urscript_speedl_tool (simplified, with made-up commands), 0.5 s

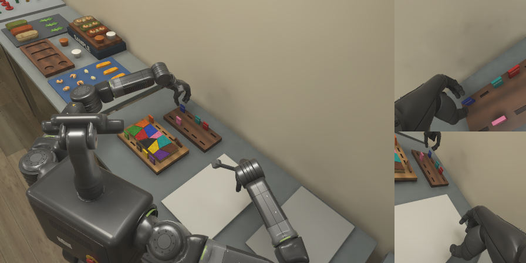R 206 874 590, -1 100 0, 30 0 95, 34, tips 15 13 124, 15 81 126, 6 43 74, -10 40 66, -22 39 60. L -20 898 1035, 0 100 -1, -72 -1 -70, 26, tips 15 -26 124, 24 -67 126, 7 -67 125, -10 -39 64, -21 -39 58. Base. Camera 986, 4 73 69, 100 -6 0

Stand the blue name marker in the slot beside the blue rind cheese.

right: speedl(in_tool([0.001, -0.001, -0.001, 0.00, 0.00, 0.00]), a=5)
right: rq_move(164)
right: set_thumb([0.000, 0.000, 0.000])
right: set_index([0.000, 0.000, 0.000])
right: set_middle([0.000, 0.000, 0.000])
right: set_ring([0.000, 0.000, 0.000])
right: set_little([0.000, 0.000, 0.000])
left: speedl(in_tool([0.001, -0.009, 0.015, 0.00, 0.00, 0.00]), a=5)
left: rq_move(186)
left: set_thumb([0.000, 0.000, 0.000])
left: set_index([0.000, 0.000, 0.000])
left: set_middle([0.000, 0.000, 0.000])
left: set_ring([0.000, -0.002, 0.001])
left: set_little([0.000, 0.000, 0.000])
set_base([0.000, 0.000, 0.000])
